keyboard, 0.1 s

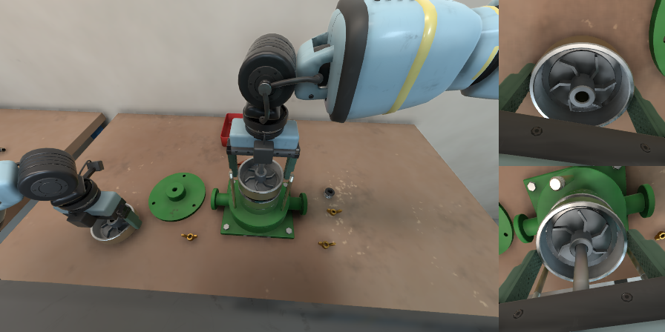R 25 311 243, 0 100 0, 100 0 -6, 102. L -349 462 192, 0 100 -1, 100 0 -6, 102. Base. Camera 482, 0 77 64, 100 0 0

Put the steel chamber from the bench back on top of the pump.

R> f5 x17 L> x18
